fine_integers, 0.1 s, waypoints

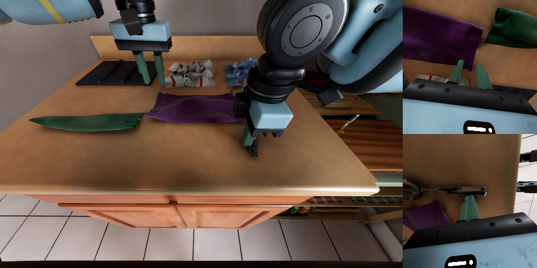R 431 -105 918, 0 -1 -100, -100 2 0, 0. L 589 128 985, 0 3 -100, 4 100 3, 30. Base. Head 0 49. Camera 236 0 1158, 66 0 -75, 0 -100 0
43053,-10524,91772,21966,-22390,60,0,58876,12838,98467,630,31401,405,2986,0,0,0,6,8484

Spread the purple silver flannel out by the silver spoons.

42718,-12353,91771,22031,-22437,49,204,58825,12754,98550,725,31406,368,2986,-2,-1,0,27,8480
